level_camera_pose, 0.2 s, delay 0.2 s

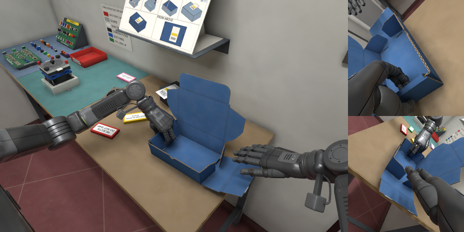R 235 521 334, 1 99 13, -73 -8 68, 30, tips 56 104 75, 27 143 97, 4 154 102, -17 144 98, -40 123 86. L -62 609 590, 8 99 11, -79 -1 61, 20, tips 15 -32 123, 23 -66 124, 6 -66 124, -10 -43 57, -21 -41 54. Base. Camera 643, -2 64 77, 100 3 0
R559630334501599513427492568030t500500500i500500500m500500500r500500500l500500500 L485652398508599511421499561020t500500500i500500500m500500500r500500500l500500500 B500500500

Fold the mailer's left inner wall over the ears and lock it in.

R559630334500599513427491568030t500501500i500499501l500499501 L484655397507599510421500561003t502481494i500506499m500506498r500500501l500499499
